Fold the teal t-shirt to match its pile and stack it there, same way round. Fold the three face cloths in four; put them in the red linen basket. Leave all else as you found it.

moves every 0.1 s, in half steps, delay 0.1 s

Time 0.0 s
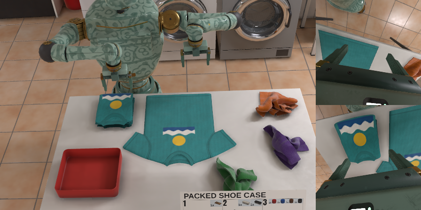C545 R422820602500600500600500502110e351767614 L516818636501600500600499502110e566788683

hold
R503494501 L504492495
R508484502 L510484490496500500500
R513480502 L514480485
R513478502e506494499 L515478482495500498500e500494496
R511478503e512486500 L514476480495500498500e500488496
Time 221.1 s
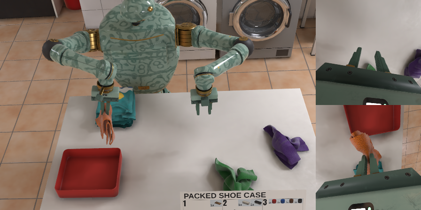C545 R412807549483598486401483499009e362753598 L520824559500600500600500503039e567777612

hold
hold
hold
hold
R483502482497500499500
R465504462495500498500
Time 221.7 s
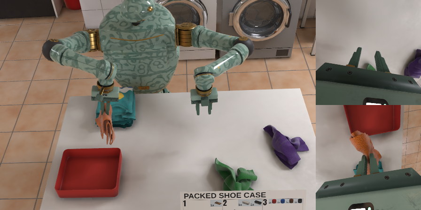C545 R412807549483598486401483499009e362753598 L520824559500600500600500503039e567777612

R457506456495502498500
R457504456495502498500
R459504456494500497500
R459504456494500497500
R457504456495502498500
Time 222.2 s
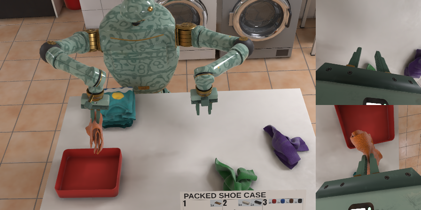C545 R400809537485597481401485501009e357757598 L520824559500600500600500503039e567777612

R459504456495502498500
R459504456492500498500
R459506456492500498500
R459506456495502498500
R460506458495502498500
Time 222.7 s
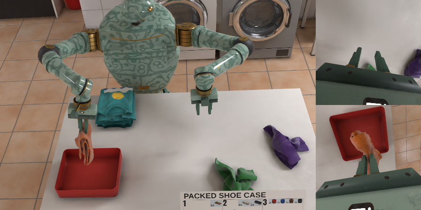C545 R390811526486596477401486502009e355760597 L520823559500600500600500503039e567777612

R467520466499500498500
R474534474503500498500
R478540478506502499500
R478540478507502501500
R478540478507500501500
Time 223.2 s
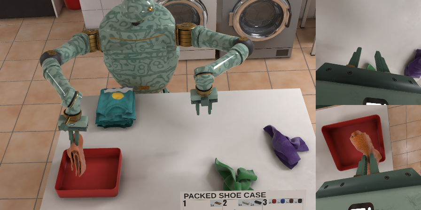C545 R381818517486597479401487503009e357766594 L520824559500600500600500503039e567777612

R479536480506500499500
R489520488
R496506498
R501498502
hold
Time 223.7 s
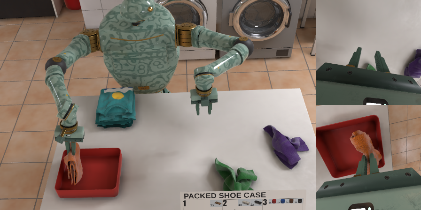C545 R377825513486598483401486503009e361771591 L520824558500600500600500503039e567777612

hold
R507516501501502502500
R514532501502502503500
R517538502502500503500
R517536502502500503500
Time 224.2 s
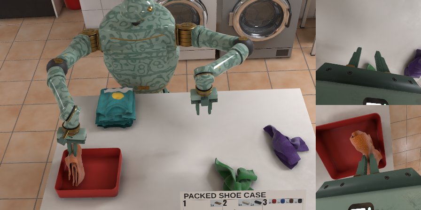C545 R378829513484597484401485503009e363773590 L520823559500600500600500503039e567777612

R520532503502500503500
R523526501
R524524502503502501500
R524524502504502502500
R524524502
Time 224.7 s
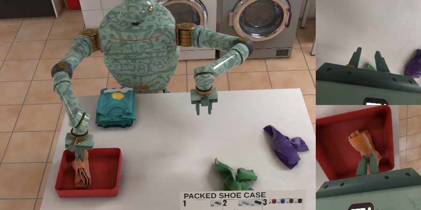C545 R384838513482597486402482503009e368777588 L520824559500600500600500503039e567777612

R526524501501500502500
R523522501501500502500
R523524501502500503500
R526524501
R526524501
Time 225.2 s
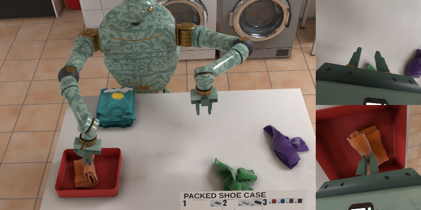C545 R391845513479597488402480503009e375782586 L520823559500600500600500503039e567777612

R526526501
R526526501
R529526502
R527526503
R527526503
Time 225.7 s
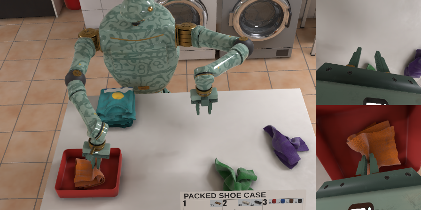C545 R398852513479597488402479503009e381787585 L520824559500600500600500503039e567777612

R524524502
R516516500
R507510501
hold
hold
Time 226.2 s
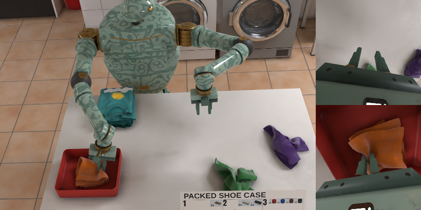C545 R403856513478597488402478503010e386790584 L520823559500600500600500503039e567777612

R504502502502500496510
R505498502
R507498501
R507496501499500498508
R508498502
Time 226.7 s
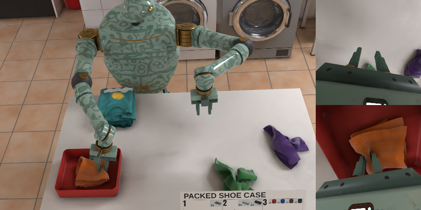C545 R404855513479597489402479503028e387790584 L520824558500600500600500503039e567777612

R507498501500500500506
R507498501
R507496501
R505486502
R504476502
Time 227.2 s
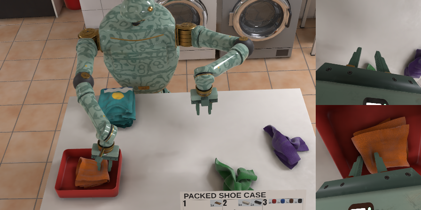C545 R406855513479597489402479503034e389790584 L520823559500600500600500503039e567777612

R503470501
R503466501
R500456509496500498500
R494444517493500492500
R489438522492498491500
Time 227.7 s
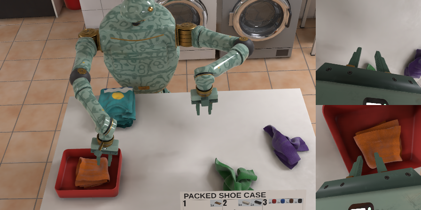C545 R407844514482597486402482503034e382781585 L520824558500600500600500503039e567777612

R492438523494498490500
R495444524497500490500
R492450523500500488500
R490454524502500487500
R490454524499500487500
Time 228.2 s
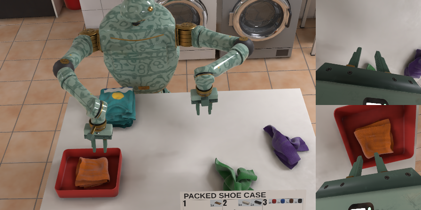C545 R405830519491598483400491503034e370773588 L520824559500600500600500503039e567777612

R493454525499500487500
R492456523500500488500
R494472515
hold
hold
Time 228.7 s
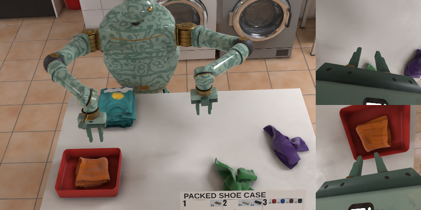C545 R403821524499598482400500503034e360768592 L520823559500600500600500503039e567777612

hold
R489506476497500499500
R477514451495500498500
R472518442493500499500
R473516444493500499500
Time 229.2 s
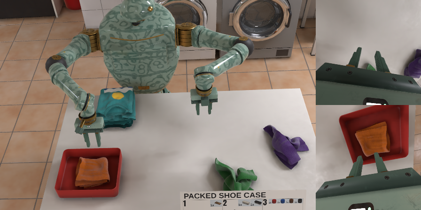C545 R399823516500598480400501503034e363771590 L520824558500600500600500503039e567777612

R473516444491500500500
R472516442491500500500
R472516442492500502500
R474516446494500501500
R486510467
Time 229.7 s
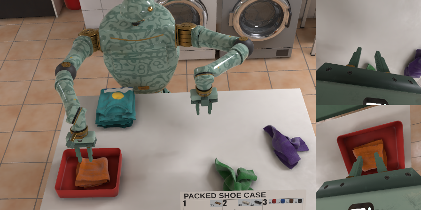C545 R392827502499597474400500503034e372776587 L520824558500600500600500503039e567777612

R496502489496500500500
hold
hold
R486516512504500495503
R475532525509500488506
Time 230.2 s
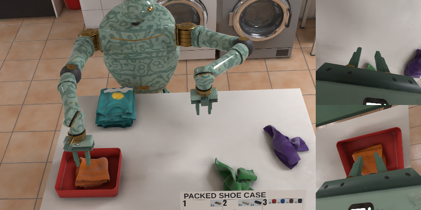C545 R391829500500596473400501503035e377779586 L520823559500600500600500503039e567777612

R467538530510500485500
R467538530510498485503
R469538531510498485500
R471538530510498485503
R468538529511498487500
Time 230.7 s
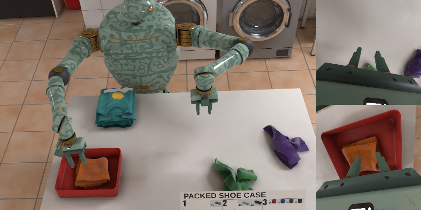C545 R382840508513597482401514503046e362783588 L520824559500600500600500503039e567777612

R470538528509500488500
R482534517505500493500
R494530506
R501528502
R501528502
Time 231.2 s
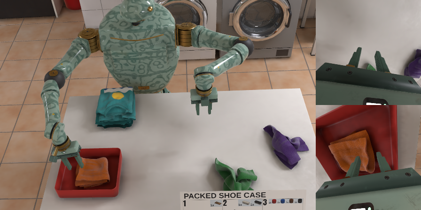C545 R377850512520597487402521503046e355789591 L520823559500600500600500503039e567777612

R498528501
R500528500
R501516502
hold
R498498501
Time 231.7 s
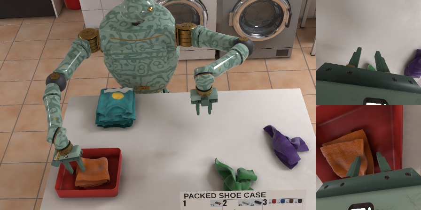C545 R377856512520597487402520503046e356793591 L520824558500600500600500503039e567777612

hold
hold
R501504502
R501508502
R500510500
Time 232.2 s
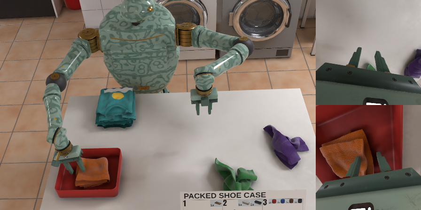C545 R377857512520597487402520503046e356793591 L520823559500600500600500503039e567777612

R500510500500500500495
R503506501
R503502501500500500495
R504502500
R505504502500500500495
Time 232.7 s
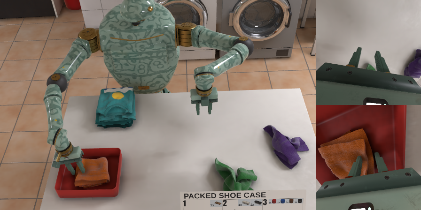C545 R378858512520597487402521503037e357794590 L520823559500600500600500503039e567777612

R505502502
R505502502500500500494
R505502502
R505502502501500502495
R505502502
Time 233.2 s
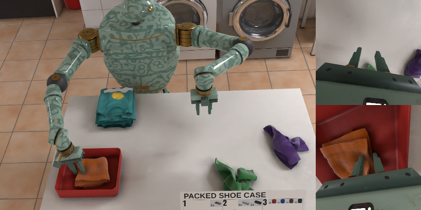C545 R379858512521597487402522503022e357794590 L520823559500600500600500503039e567777612

R504502500500500500495
R507502501
R505502502500500500495
R505502502
R505502502501500502494
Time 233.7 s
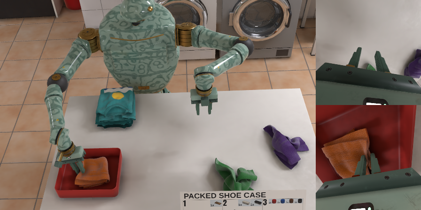C545 R380858512521597487402522503014e357794590 L520823559500600500600500503039e567777612

R507502501
R505504502500500500497
R504502500
R503502501
R504504502
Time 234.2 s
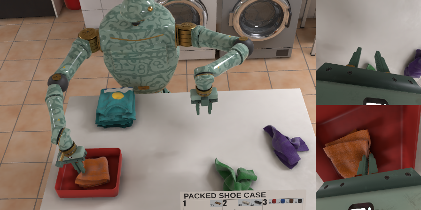C545 R382857512521597487402521503006e358794590 L520823559500600500600500503039e567777612

hold
R501502502500500500508
R501502502500500500490
hold
hold
hold
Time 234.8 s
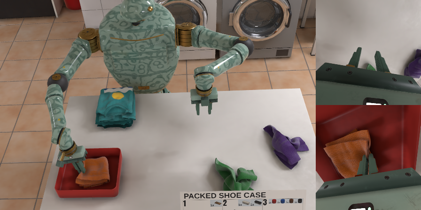C545 R382857512521597487402521503005e358794590 L520823559500600500600500503039e567777612

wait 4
R504494500
R509484500
R513476499
R514474501
R512474500
R509476500
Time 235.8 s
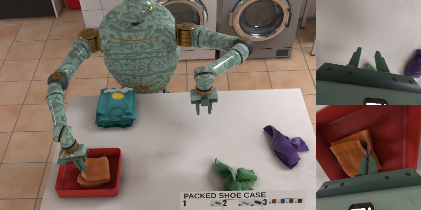C545 R385853512521597487402521503005e359792589 L520823559500600500600500503039e567777612

R507484501
hold
hold
hold
R514488501501500497500
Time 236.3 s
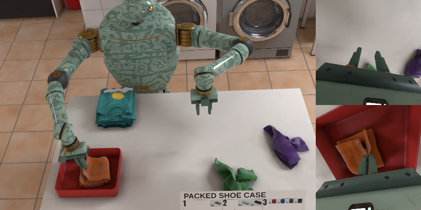C545 R386850511521597487402521503005e359790589 L520823559500600500600500503039e567777612

R528476500501500493500
R532472500501500493500
R532472500501500493500
R532472500500500491500
R531476501500500491500
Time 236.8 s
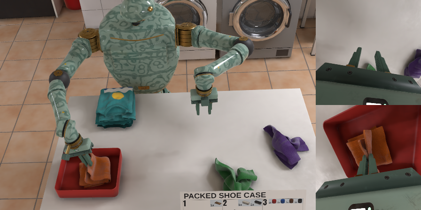C545 R393844511526596487404527503005e361788588 L520823559500600500600500503039e567777612

R513494502
R494514501
R484524500
R483524498
R484522500
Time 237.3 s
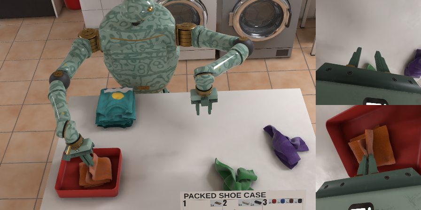C545 R394846511529595487404529503005e362789588 L520824558500600500600500503039e567777612

R484524500
R482526501
R478528501
R477528499
R478526501
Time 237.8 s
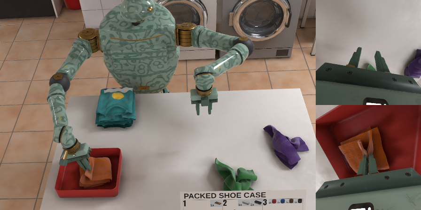C545 R388854511529595487404529503005e360794589 L520823559500600500600500503039e567777612

R487516501
hold
hold
hold
R498498501500500500510
R497498502500500500513
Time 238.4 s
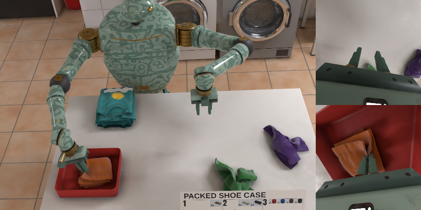C545 R387856511529595487404529503007e360795589 L520823559500600500600500503039e567777612

R494498501499500503500
R491498500499500507510
R489498501500500512500
R489498501501500513510
R489498501501500513500
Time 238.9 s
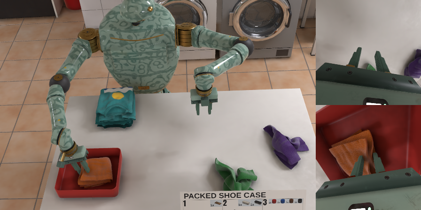C545 R385856511524596487403524503028e360794589 L520824559500600500600500503039e567777612

R489496501500500512500
R489492501499500507500
R487486501
R487482501
R487478501498500501500
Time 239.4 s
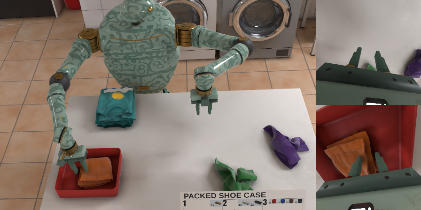C545 R381854511516598487401516503038e360791589 L520824559500600500600500503039e567777612

R492468502498500505500
R497454506498500508500
R498448505496500509500
R499448507494500510500
R506450510492502509500
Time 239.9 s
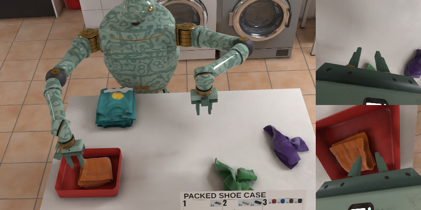C545 R380844511511598485401511503038e357785590 L520824559500600500600500503039e567777612

R513452515488502507500
R517454518488500507500
R519454517486500508500
R519454517486500508500
R518456515488500507500
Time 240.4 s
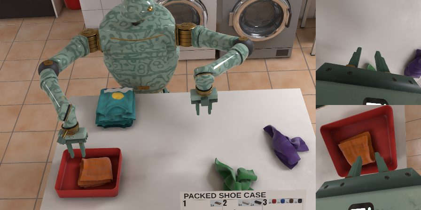C545 R383832515502597475400503503038e350777594 L520824559500600500600500503039e567777612

R510472510493500504500
hold
hold
hold
R501498502
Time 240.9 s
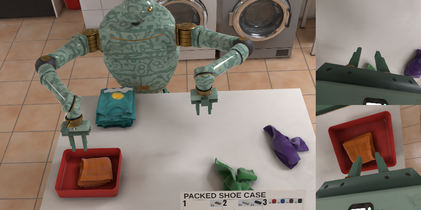C545 R385826517499595469400500503038e349773596 L520824558500600500600500503039e567777612

B499505500
B498513500
B497522499
B495531499
B494538498
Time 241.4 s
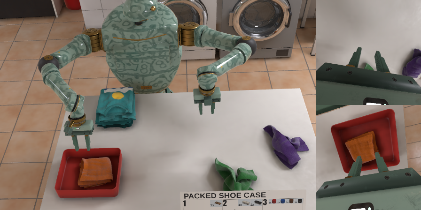C545 R390826518499595469400500503038e354773597 L525823559501600500600499503039e572777613

B493544498
B492550498
B491554498
B491556498
B491556498
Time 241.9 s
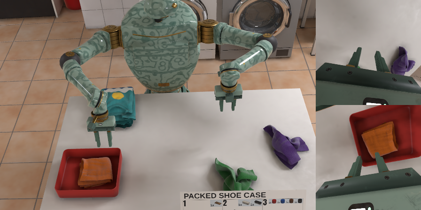C545 R414826522499595469400500504038e378773601 L549824562500600500600500502039e597777616

B491555498
B492553498
B492549498
B493544498
B494537498
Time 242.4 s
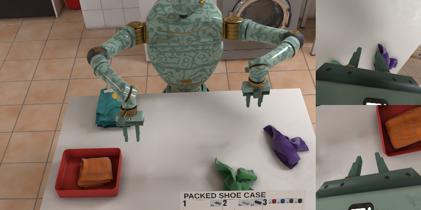C545 R445826527499595469400500505038e412773607 L580824566500600500600500501039e630777619

B495529499
B496521499
B498512500
hold
hold
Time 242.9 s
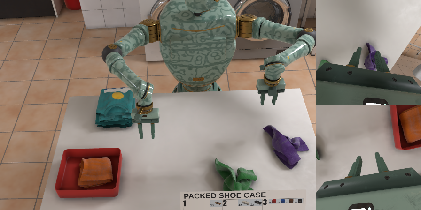C545 R457826529498595469400500505038e421773609 L592824568500600500600500501039e640777621

hold
hold
hold
hold
hold
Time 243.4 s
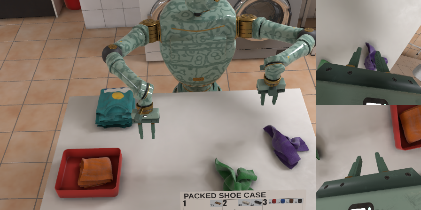C545 R456826529499595469400500505038e421773609 L592824568500600500600500501039e640777621

R514494517502510492500 L496502505495496498500
R529490534505520484500 L492508509487490498500
R533488541504524479500 L491510512486488499500
R532490540504524479500 L492508509486488499500
R532490540505524481500 L492508509485488497500
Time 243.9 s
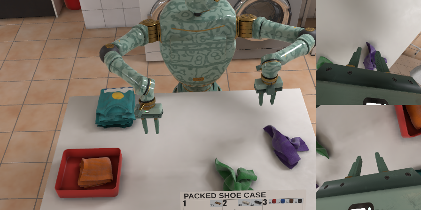C545 R462824535506595471403512519038e418773610 L590825569502600492600499508039e642778622

R532490540505524481497 L490508510486488496497
R532490540505524481500 L490508510487488498500
R531490538504524479500 L492508509486488499500
R533490539504524479500 L492510509486488499500
R533490539505524481500 L492508509486488496500
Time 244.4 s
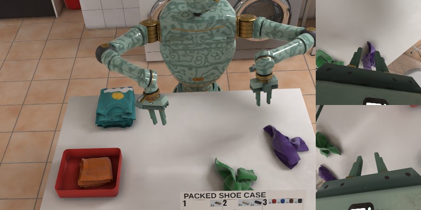C545 R471822545517594472414528542035e413775614 L588828572506597478598499520036e643779624

R533488539505524481500 L492508509486490496500
R532488537504524479500 L492508509486490499497
R532490537504524479500 L491508512486488499497
R531490538507524480500 L493508511487488498500
R524494530509522479500 L498510504489490497500
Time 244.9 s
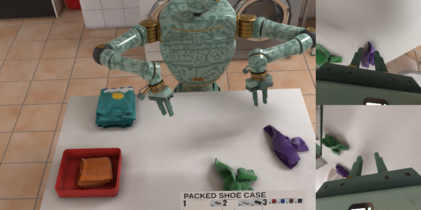C545 R481819555528591470432541561035e409778616 L585830574511594466595500531033e644780625

R518498524512522480500 L501512497491492496500
R516500521512522480500 L504512495493494495500
R516500521512520480500 L504512495494494497500
R515500522512520480500 L504512495494492497500
R515500522513520479497 L504512495494492497500
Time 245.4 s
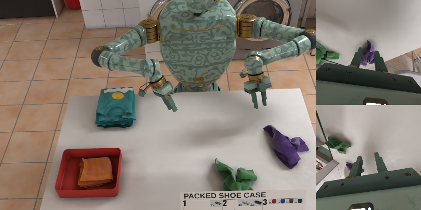C545 R486819562539588472455545578035e406782618 L586834573517590460593499538033e643781624

R516500521512522480500 L504512495493494495500
R516498521512522481500 L504512495493494495500
R515498522512520480500 L505512497494492497500
R514500520512520480500 L505514497494492497500
R516500521512520480500 L504512495493494495500
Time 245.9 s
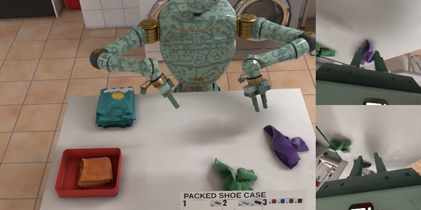C545 R490819567550582472481542589032e403787621 L587838572523587456590499544033e642782622

R516500521513522479500 L504512495493494495500
R514498520513522479500e489510513 L504512495494492497500
R514498520512520480500 L504512495494492497500
R515498519512520480500 L504512495493492495500
R515500519512522480500 L504512495493494495500
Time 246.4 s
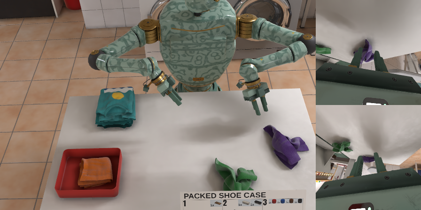C545 R494819572559575470507532594032e400791624 L588841570530583452586498550033e640784619

R515498519512522480500 L504512495492494498500
R514498520512520480500 L505512497492492498500
R514500520512520480500 L505512497493492495500
R514498520512522480500 L504512495493494495500
R515498519513522479500 L504512495494494497500
